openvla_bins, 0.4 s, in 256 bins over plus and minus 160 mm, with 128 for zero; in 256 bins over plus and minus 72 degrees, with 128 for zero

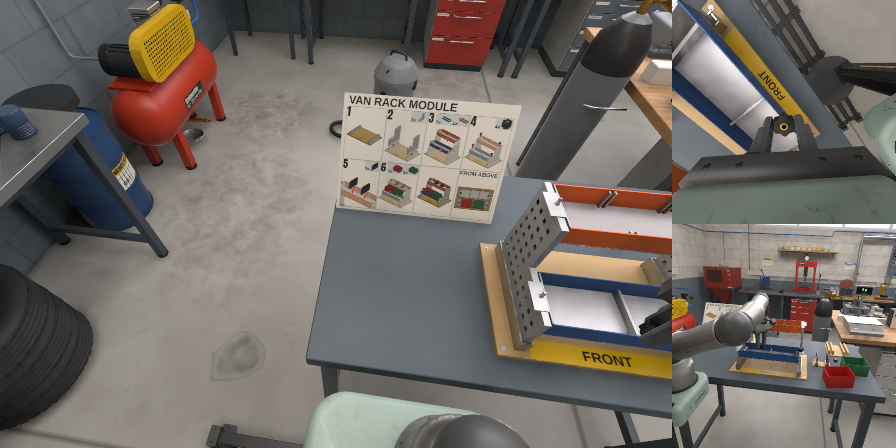R 504 168 519, 0 63 78, -67 58 -47, 30. Base. Camera 681, 0 -63 -78

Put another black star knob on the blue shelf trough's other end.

105 114 136 128 109 104 0 128 128 128
